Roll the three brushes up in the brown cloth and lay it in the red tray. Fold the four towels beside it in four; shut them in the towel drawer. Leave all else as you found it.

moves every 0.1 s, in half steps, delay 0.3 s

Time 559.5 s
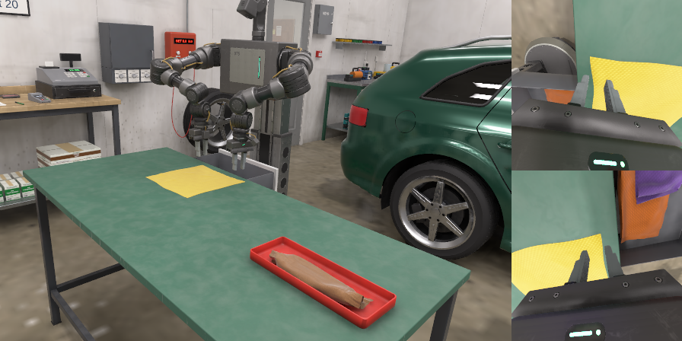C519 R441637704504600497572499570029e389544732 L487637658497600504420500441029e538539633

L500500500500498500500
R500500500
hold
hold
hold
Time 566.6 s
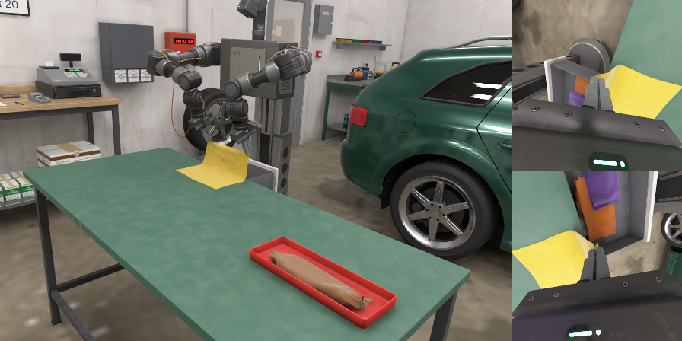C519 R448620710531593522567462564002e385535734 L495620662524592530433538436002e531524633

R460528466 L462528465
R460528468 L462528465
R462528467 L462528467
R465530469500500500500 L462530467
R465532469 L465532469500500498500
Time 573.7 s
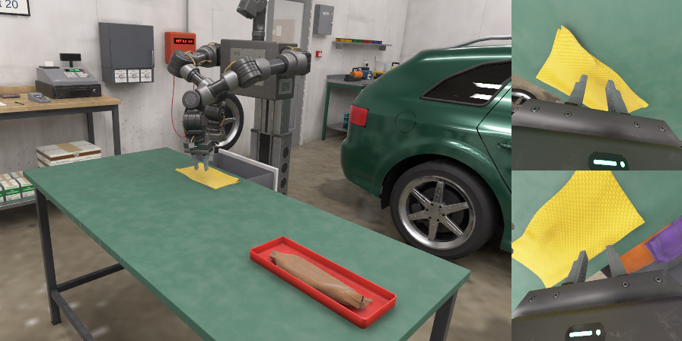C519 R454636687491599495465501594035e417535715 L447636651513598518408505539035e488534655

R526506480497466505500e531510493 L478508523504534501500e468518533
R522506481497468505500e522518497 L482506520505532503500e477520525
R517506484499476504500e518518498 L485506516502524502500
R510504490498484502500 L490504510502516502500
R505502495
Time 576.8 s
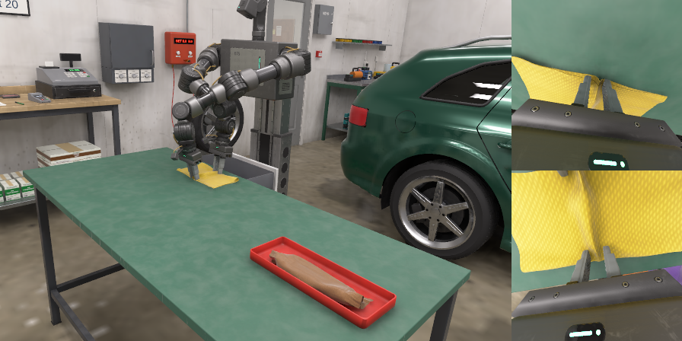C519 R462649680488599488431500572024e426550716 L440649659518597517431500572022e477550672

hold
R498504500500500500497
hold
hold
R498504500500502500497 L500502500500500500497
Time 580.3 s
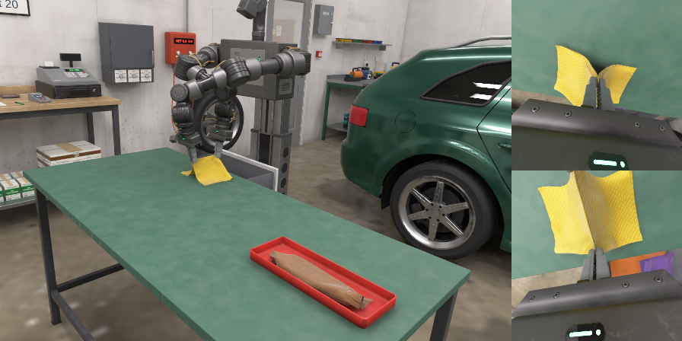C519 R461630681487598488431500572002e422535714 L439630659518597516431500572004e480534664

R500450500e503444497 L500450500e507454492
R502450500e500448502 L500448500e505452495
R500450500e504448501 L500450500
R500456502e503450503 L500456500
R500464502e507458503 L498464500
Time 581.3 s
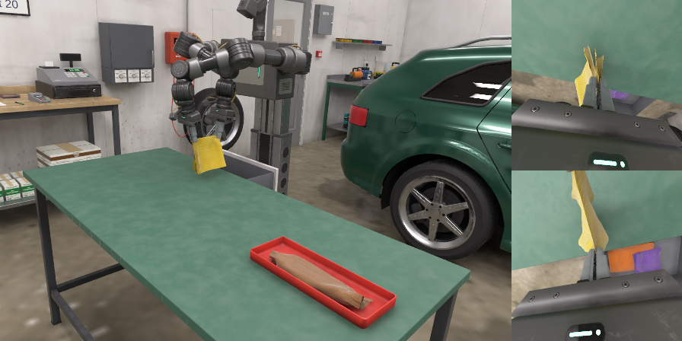C519 R462608681487598488431500572002e423512714 L439608659518597516431501572004e483517660

hold
hold
hold
hold
L500498500
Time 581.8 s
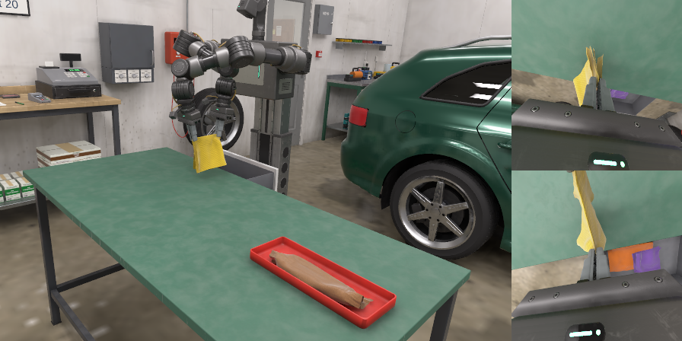C519 R462607681487598488431500572002e423511714 L439607659518597516431500572004e483516660

hold
hold
hold
hold
hold
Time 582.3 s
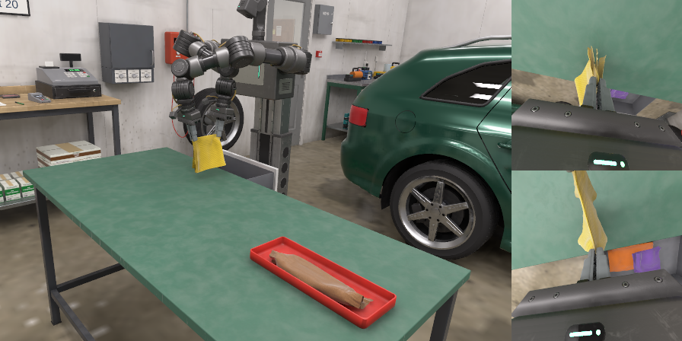C519 R462607681487598488431500572002e423511714 L439607659518597516431500572004e483516660

hold
hold
hold
hold
hold
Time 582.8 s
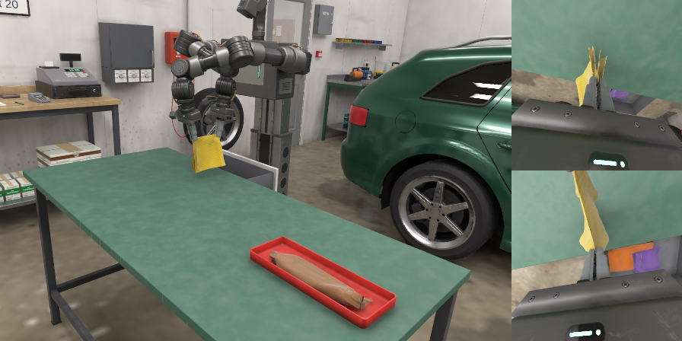C519 R462607681487598488431500572002e423511714 L439607659518597516431501572004e483516660

hold
hold
hold
hold
hold
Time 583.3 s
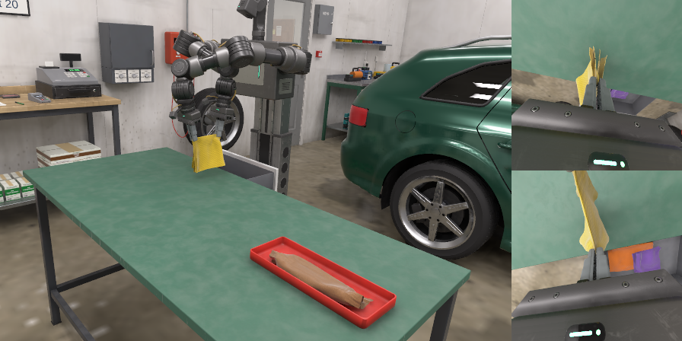C519 R462607681487598488431500572002e423511714 L439607659518597516431500572004e483516660

hold
hold
hold
hold
hold
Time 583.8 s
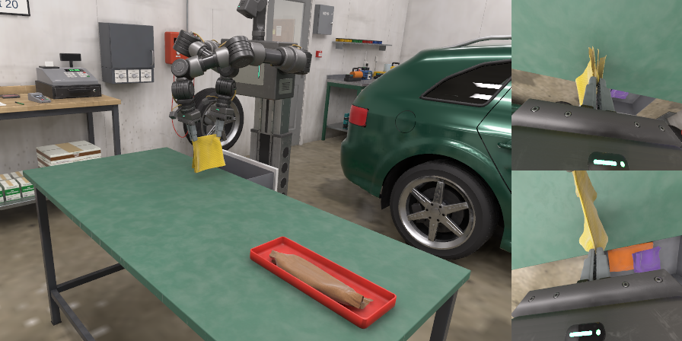C519 R462607681487598488431500572002e423511714 L439607659518597516431500572004e483516660

hold
hold
hold
hold
hold
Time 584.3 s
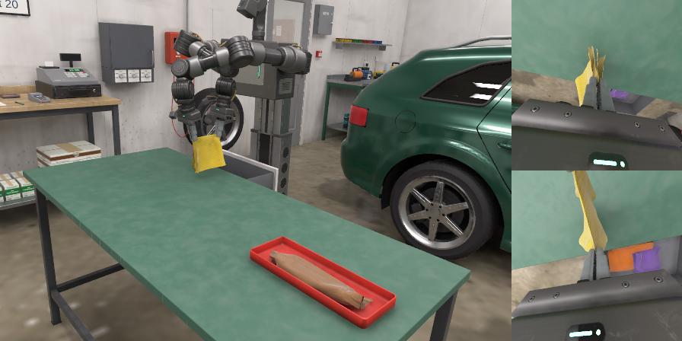C519 R462607681487598488431500572002e423511714 L439607659518597516431500572004e483516660

hold
hold
hold
hold
hold
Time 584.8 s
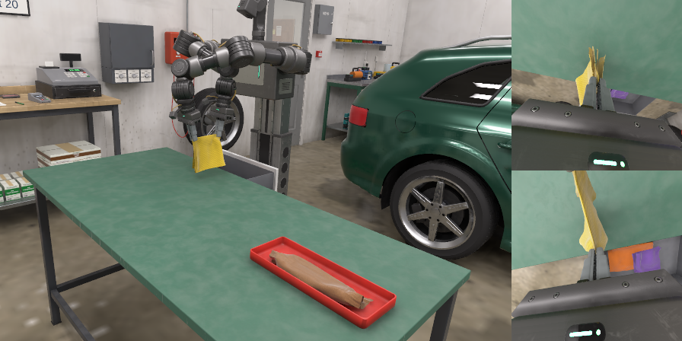C519 R462607681487598488431500572002e423511714 L439607659518597516431500572004e483516660

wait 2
R499500504500496500500 L502500500500496502500
R498500509500492500500 L504500501500492502500
R494500518498482500500 L511500504498482502500
R491500526498474500500 L516500507498474500500
R489500533498466500500 L521500510496466501500e538496467
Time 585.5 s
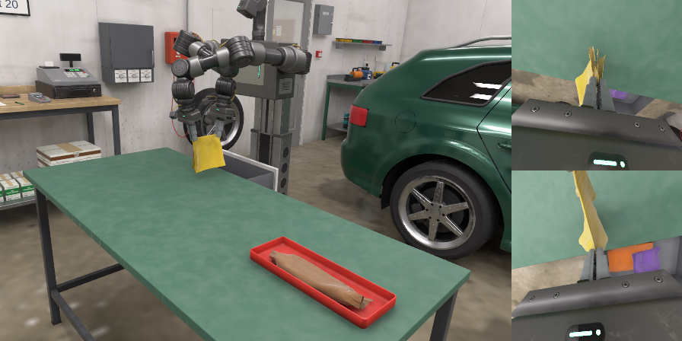C519 R461607681488598487429500571002e422511714 L439607659517597517429500571004e484516659

R488500537497464503500 L521500514496464501500e542490466
R488502537497462503500 L524500515497462503500e547494463
R488502537497462503500 L524502517498462502500e546502466
R489502535496462501500 L525502519498462502500e544510468
R489502535496462501500 L525504521496462501500
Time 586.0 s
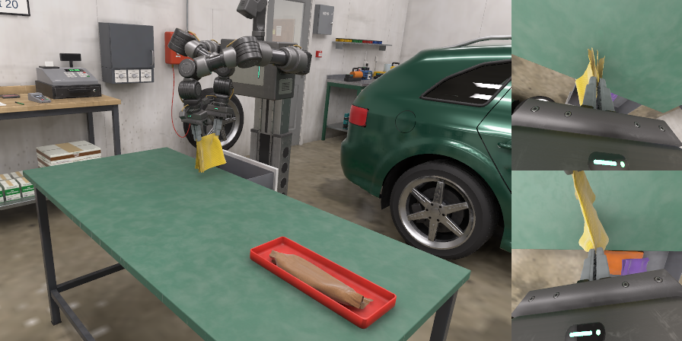C519 R459607689490598482413500550002e415510717 L444607662511598518413501550004e493515651

R489502535498462500500 L527502523496462501500
R490502537498462502500 L528502525496462501500
R490504537498464500500 L528502527498462500500
R491504535498464498500 L529504531498462498500
R492504537499462496500 L530506534497462497500
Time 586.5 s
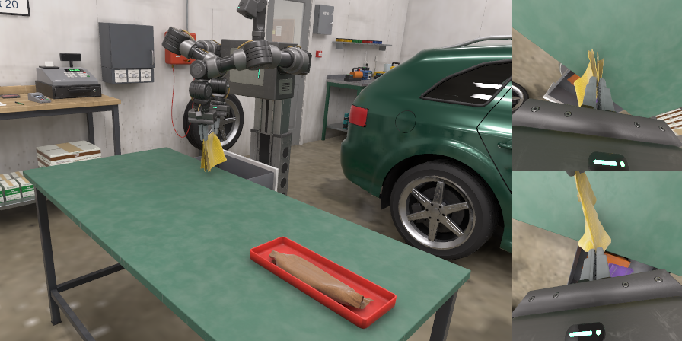C519 R456608698496597477402500520002e408509720 L450608667504598517402500520004e504518644

R490504537499462494500 L530506536497462495500
R490504537499462494500 L531504540499462494500e511502496
R490506537499462494500 L534506542499462494500e509492496
R492506537499462496500 L536508545499462494500e504492499
R493506536499464496500 L537510547497464495500
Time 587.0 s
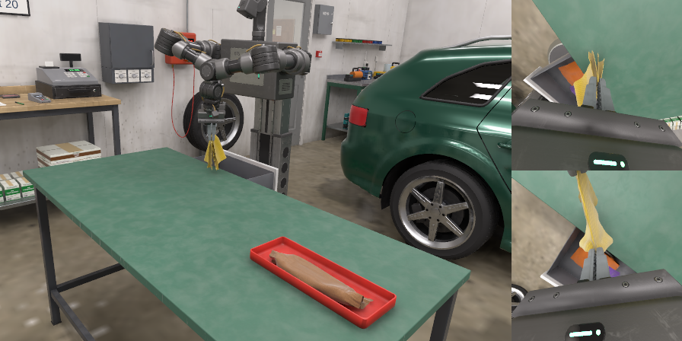C519 R454609705505597475400503492002e399511724 L457609674501599516400502491004e509521641

R497506535499462496500 L537508547497462497500
R501512535499462494500 L537512549499464494500
R506514536498468492500 L539514549498466492500
R508518537500472492500e469534525 L540520553500472490500
R513526540500474490500e471540525 L541526557500474490500
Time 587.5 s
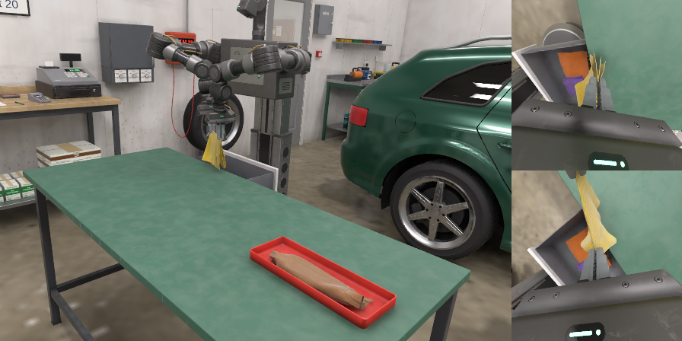C519 R453610714516596478408506461002e388515731 L465611685500599514408505461004e510521641

R517532539500474490500e471552525 L543530558500476490500
R523536540499476488500e475560526 L545532558499474488500
R527538539500478490500e484564520 L547534555499476488500
R531540540502482489500e491560514 L548536551502482489500
R537538539504488491500e501560506 L549536549504490491500
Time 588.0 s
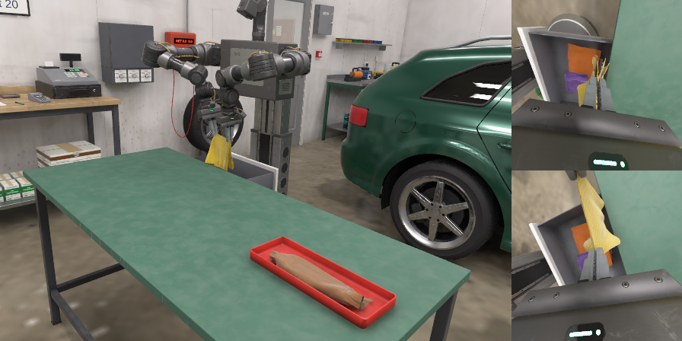C519 R456617724529594482422513439002e379528739 L476618700505599514422513439004e505529643

R541538540506496490500 L549538547506496490500
R546538543509498492500 L551538546508498490500
R547538545509500492500 L549540545509500492500
R549540549509500492500 L549542547509500492500
R552540550509500492500 L549542545509500492500e501552514
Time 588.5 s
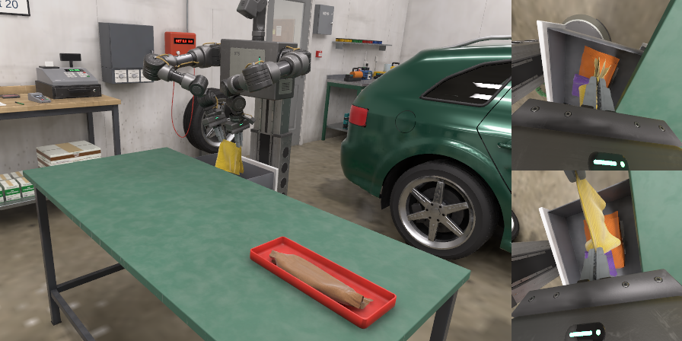C519 R464626732537592488429520433002e379540741 L487626711511598518429520433004e502538646

R552540550509500492500 L549542545508500490500
R550540551509500492500 L549542545508500490500
R547540549508500490500 L547540545507500492500
R549540547507500492500e525568519 L549540547507500492500
R549540549507500492500e527566521 L551540548507500492500
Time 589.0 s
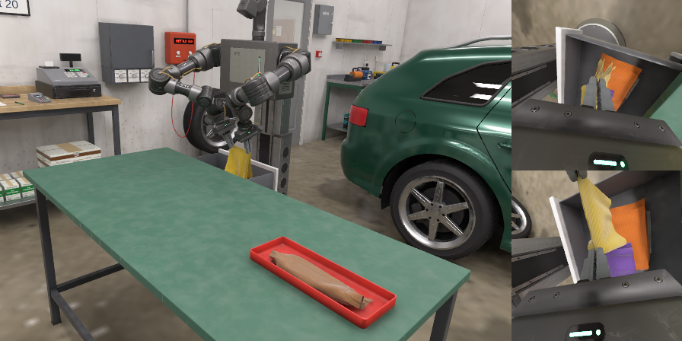C519 R477636744543590495431530434002e385557740 L498636722518595524431530434004e502551649

R549540547507500492500e527564523 L549540547507500492500
R544542544507500492500 L546542541507500492500
R534546536505500495500 L536546533505500495500e529562520
R526546527503500497500 L528546525e533558520
R516538517 L518538517502500498500
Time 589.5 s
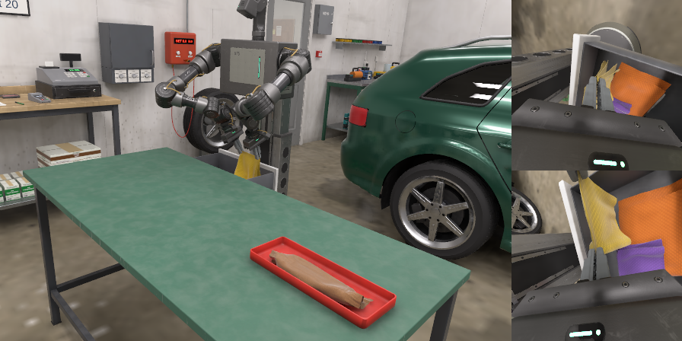C519 R489646755549587500433538436002e391574745 L510646733524592530433538436004e505566654

R508528509 L512528508
R501516504 L505516503500500500500
hold
hold
hold
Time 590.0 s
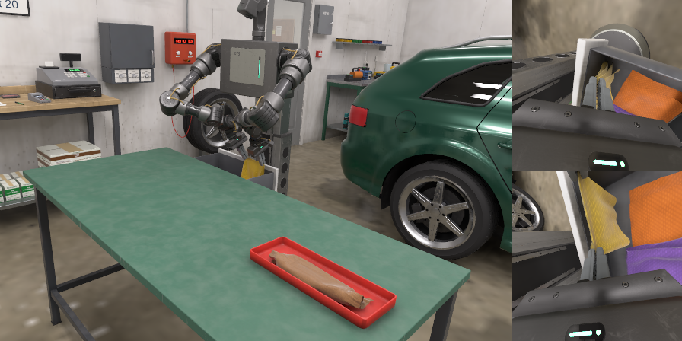C519 R494655760551586502434540437002e395585753 L515655738526591532434541437004e511578658

R500498500
hold
hold
hold
hold
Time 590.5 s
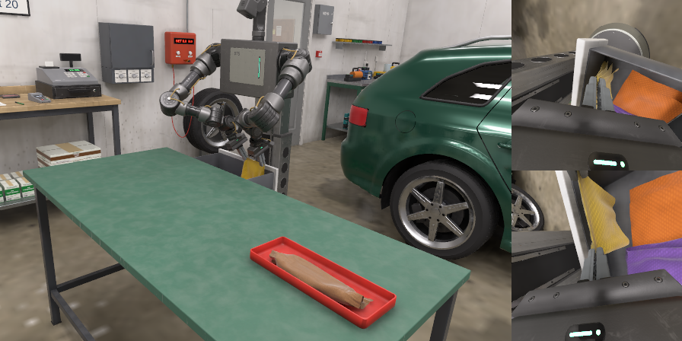C519 R494655760551586502434540437002e395585753 L515655738526591532434541437004e511578658

hold
R500508502 L500508500
R500516500 L500516500
R493520495 L494520493498500500500
R483516485497500503500 L484516485497500503500
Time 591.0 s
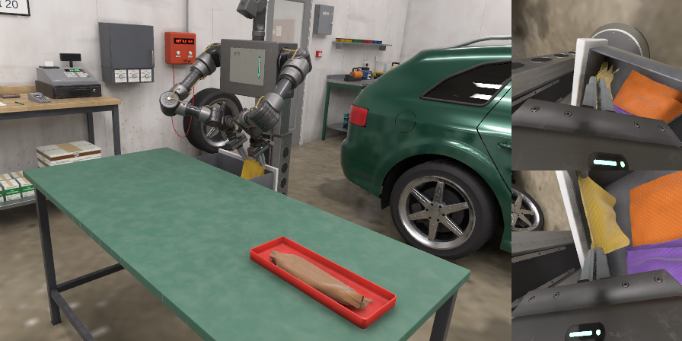C519 R494655760551586502434540437002e395585753 L515655738526591532434541437004e511578658

R469510472493500506500 L469510470493500506500
R459508460490500510500 L459508460490500510500
R451510453488500513500 L453512453486500513500
R449516452485500517500 L451516451483500518500
R454520457483500518500 L453520455483500518500
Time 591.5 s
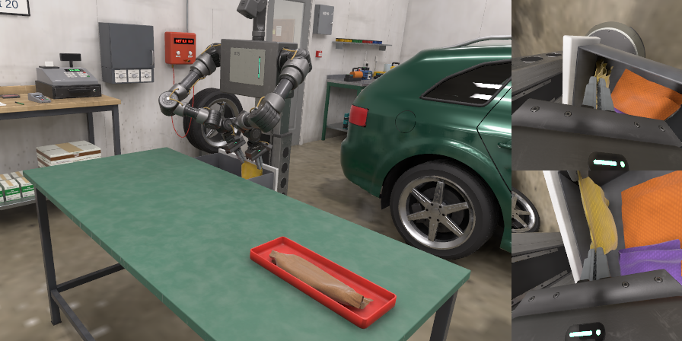C519 R490659757549587499433537436002e393585755 L511659734523593529433537436004e512579658

R459522464481500518500 L461522463483500518500
R475516479e500496498 L476516476488500511500
R490506492495500505500e503496493
hold
hold
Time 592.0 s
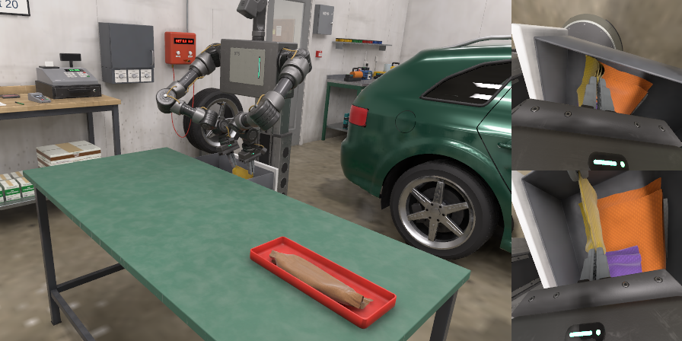C519 R479663746537592487429519432002e390582754 L500663724510598517429519433004e511576656

hold
R495504497498500502500 L497502497497500503500
R490508492495500505500 L492508491493500508500
R482514483488500513500 L484516483488500513500e497502503
R475522477485500517500 L476522476485500516500
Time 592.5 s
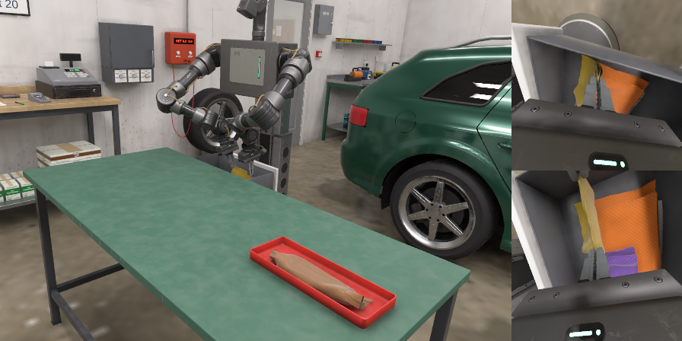C519 R478664746535593486429517432002e391582753 L500664723509598515428517432004e511576657

R469530472482500520500e505524523 L469528470481500518500
R467534470480500521500e501534543 L469534470480500521500
R467538472478500521500e501536543 L467540470480500523500
R469542472478500521500e504532536 L469542472480500521500
R472546473480500521500e508530535 L471546471480500521500
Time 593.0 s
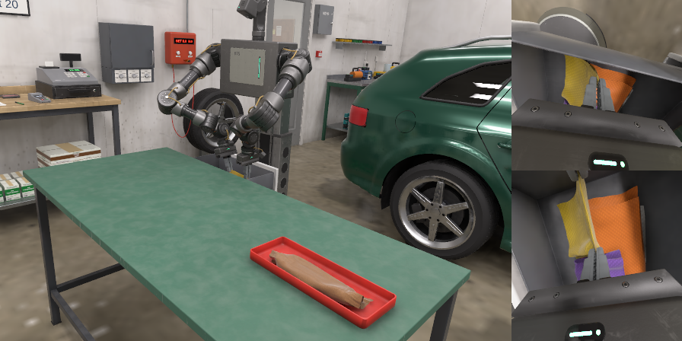C519 R473669741525594477427502431002e392584754 L495668718498600505427502431004e511577658

R474544475481500518500e511528530 L474544473482500520500e535532511
R475542477483500518500e514524519 L476542476483500518500e545536509
R477538478485500516500e516520509 L481538479485500516500e542532507
R484526483488500511500e515514505 L486528483488500513500e529520504
R488516490491500506500e509510504 L491518488492500510500e519510502
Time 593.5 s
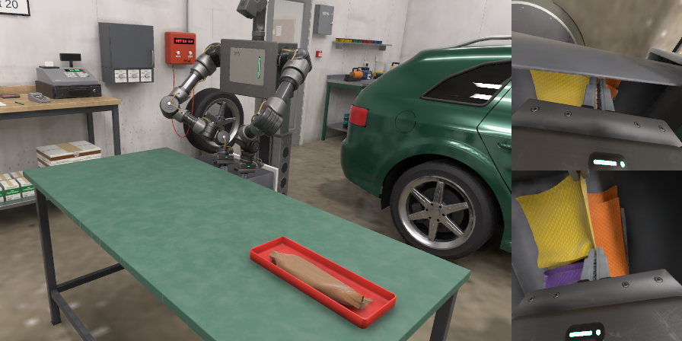C519 R466679734509592462429479432002e393591763 L488679712481598489429479433004e515583660

R493508495 Le510504500
L498502498
hold
hold
R498500498500500502518e501504506 L500500498500500500516
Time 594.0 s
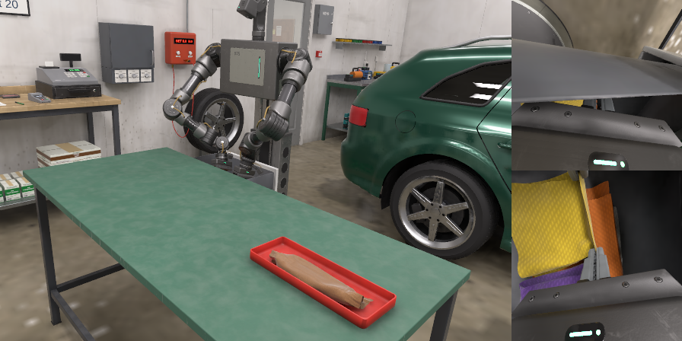C519 R463684731503589455431470434002e396595765 L485684709474595482431469435004e522588661

R498502498e499508515 L500502498
R496504499e499508516 L497502497
R497502497498500500500e501506512 L495502497
R494502493e501504506 L493502495498500500500e502502502
R492500491497500503500 L492502493498500502500e508504500
R484494485497502503500 L485496487497500505500
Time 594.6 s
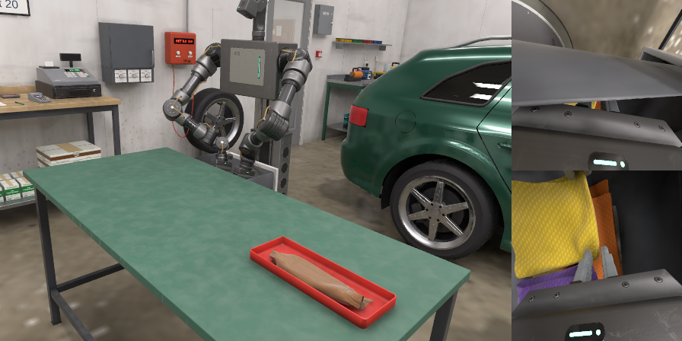C519 R463685731502590456431469434020e396596767 L485685708474595482431469435020e522588661

R481486479497500503504 L479488480497500505504
R484472485500500500500 L484474485498500500500
R495458495503500497506 L495462497503500495506
R505450505507500494500 L503454505507500494500
R512450510509500492500 L508452509507500492500
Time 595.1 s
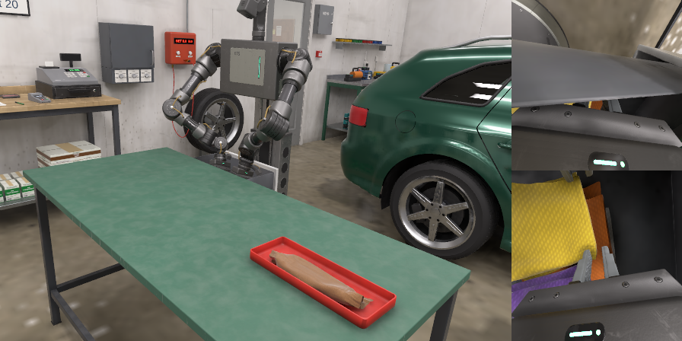C519 R460684729501588453432466435020e395595767 L482684706472594481432466435020e522588660

R513452514510504492500 L510452510507500492500e496500501
R509452514513508493500 L509454512508500490500
R505456515513512495500 L506458511509500492500
R501462516512510497500 L506462511507498492500
R499466516510510498500e552542522 L506466509505498493500e458476497
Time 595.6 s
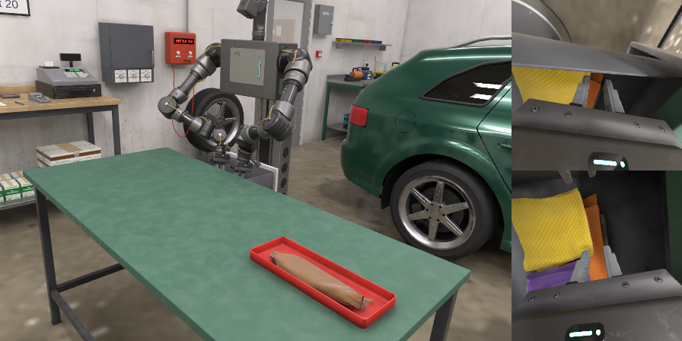C519 R461673729505591458430473434026e390594773 L482674706476596485430472434026e525588659

R499470516510508498500e550532495 L506470509505500493500e452468494
R508472509507506496500e530498438 L504472507505500493500e456466493
R506476509507506496503e493436364 L504476507505500493503e464470493
R493474516510508500500e478398333 L503470512507500492500e456462495
R482472529516510501500e489390345 L505464513507500492500e447450493
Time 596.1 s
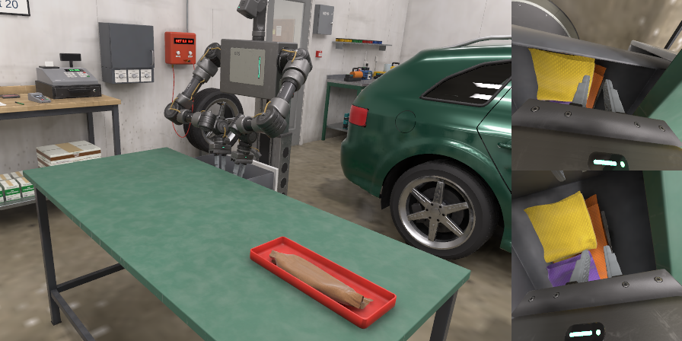C519 R462663733505594466424482438026e398603781 L484664709482598490429480433026e518583659

R483466534518512498500e504404376 L506456517509500492500e443440494
R486462538516512499500e507414400 L505454522508500490500e440436495
R486462538516512497500e508424423 L505454522508500490500e444434498
R486462538516510497500e507430437 L505454523508500490500e445434502
R484464538516510497500e506434450 L504460520509500492500e455440501
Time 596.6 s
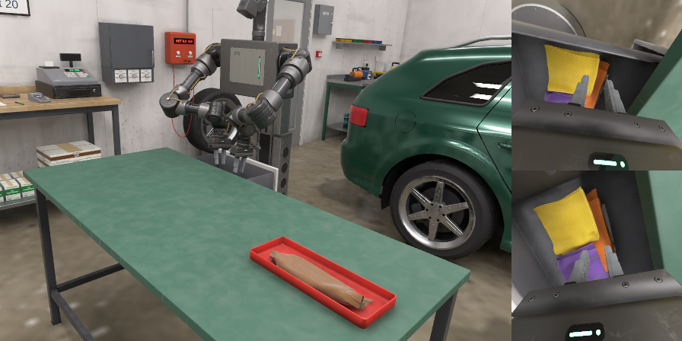C519 R460655738505597474418490444029e397581747 L485655712488599496428489432029e504570657

R486466538514510497500e504434454 L502466518507500492500e464450504
R487472534512508497500e505444464 L503476514505500493500e476466503
R491480524510506498500e501458477 L502482510503500495500
R495490513e501474487 L501490506
Re501486494
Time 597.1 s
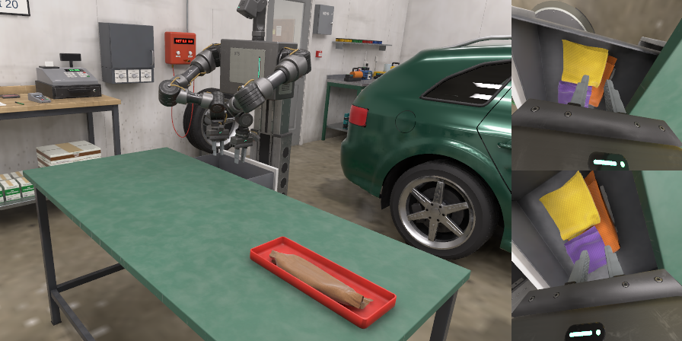C519 R457646747507599484413498451029e397565735 L486646717495600502428498431029e493557658

R500500502
hold
hold
B499500500
B493500498
